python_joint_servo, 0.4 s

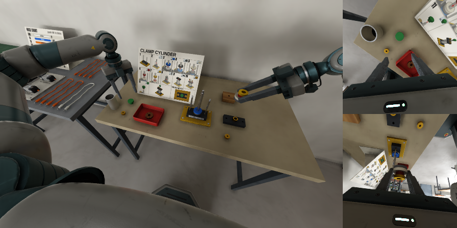R joints 82 58 -72 109 -59 65 -43, 565 -165 247, 0 74 -68, -100 1 0, 47. L joints 92 64 -90 105 -83 91 -89, 552 398 138, -6 -8 -99, 77 -63 1, 80. Torso joints 723. Base. Head 16 51. Camera 129 20 582, 60 17 -78, 27 -96 0
right.servo_j([1.438, 1.013, -1.261, 1.899, -1.036, 1.142, -0.753])
right.gripper.move(0.047)
left.servo_j([1.606, 1.124, -1.568, 1.824, -1.448, 1.589, -1.553])
left.gripper.move(0.080)
torso.move(0.723)
base.move(0.000, 0.000, 0.000)
head.move(0.273, 0.891)

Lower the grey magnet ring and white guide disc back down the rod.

right.servo_j([1.493, 0.791, -1.311, 1.860, -1.152, 1.053, -0.568])
right.gripper.move(0.037)
left.servo_j([1.603, 1.276, -1.555, 1.771, -1.538, 1.614, -1.947])
torso.move(0.725)
head.move(0.272, 0.891)
